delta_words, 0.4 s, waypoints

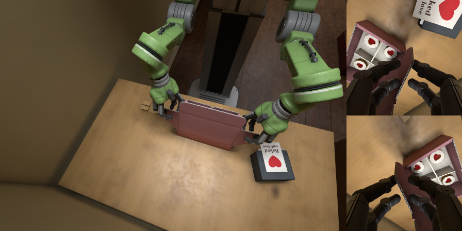R -43 562 288, 14 97 -20, 79 1 61, 15, tips 18 -17 148, 18 14 147, -18 16 147, -18 -14 147. L 229 562 195, -23 97 -7, 26 -1 -97, 15, tips 18 17 147, 18 -14 146, -18 -15 147, -18 14 147. Base. Camera 1561, -6 90 43, 100 6 0

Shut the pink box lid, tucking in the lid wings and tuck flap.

R right 11 away 6 cw 19 close 14t500505498i500500499m500498499r500500500 L left 5 away 12 ccw 19 close 14t500495498i500500500m500501499r500500499 B500500500
